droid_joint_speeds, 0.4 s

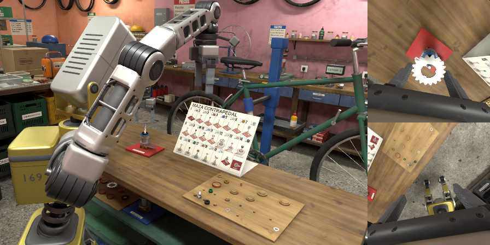R joints 150 -12 -132 39 -16 111 -138, 403 26 497, 0 0 -100, 0 -100 0, 110. L joints 82 89 -69 51 -98 100 28, 284 713 182, 0 0 -100, 92 -39 0, 75. Torso joints 406. Base. Camera 153 -822 661, 21 93 -31, 98 -21 3

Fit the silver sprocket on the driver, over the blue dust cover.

[0.00, 0.00, 0.00, 0.01, 0.00, 0.00, 0.00, 0.00, -0.29, 0.04, -0.20, 0.04, 0.32, -0.38, 0.01, 0.41, 0.000, 0.000, 0.000, 0.000]
